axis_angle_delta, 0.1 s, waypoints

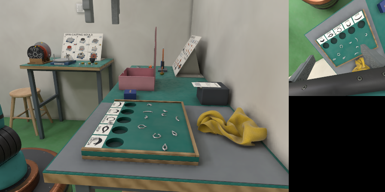R 545 90 330, 0 0 -100, 0 100 0, 110. Camera 870 -389 303, -37 87 -32, 92 40 1

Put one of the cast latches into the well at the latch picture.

gripper: 7.0
